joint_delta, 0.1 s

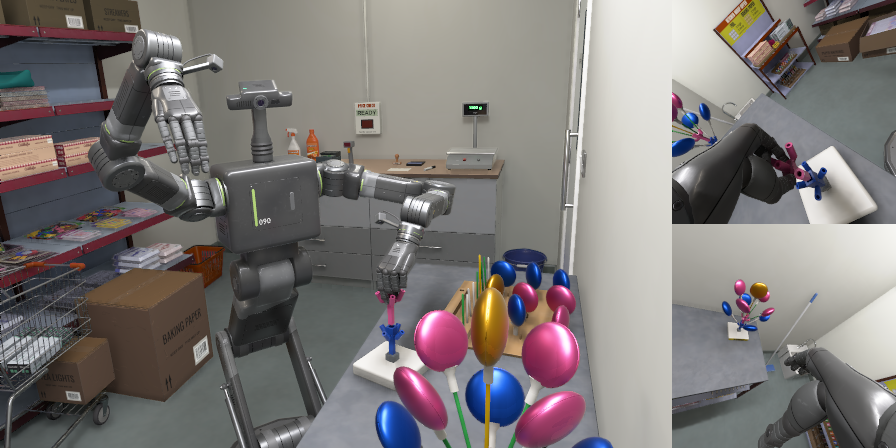R joints 126 41 -74 62 -98 102 -160, 519 -322 1408, -1 0 -100, 100 0 -1, 96, tips 15 -12 123, 21 106 124, 4 106 125, -13 107 122, -28 104 102. L joints 74 49 -72 103 91 -61 -18, 464 127 1009, 0 -1 -100, -38 92 -1, 6, tips 15 -32 124, 16 -62 126, 7 -45 63, -11 -43 55, -22 -42 51. Torso joints 348. Base. Camera 1467 -534 1547, -85 44 -28, 47 88 -6

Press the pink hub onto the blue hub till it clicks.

L492500498498495507496494t505466484i506532484m500500500r500500500l501501500 B500500500
